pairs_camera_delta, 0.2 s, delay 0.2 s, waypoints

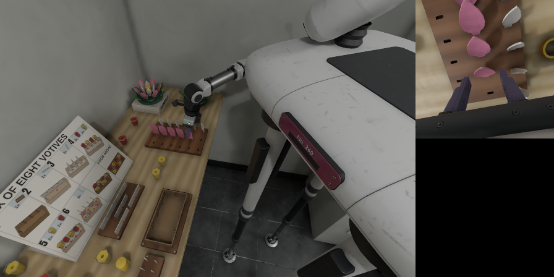R -89 -40 973, -14 64 75, 20 -73 66, 51. Base. Camera 768, 0 -67 -74

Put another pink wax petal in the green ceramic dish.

position x=+0 y=+3 z=+3 | base forward=+0 left=+0 turn_left=+0.0
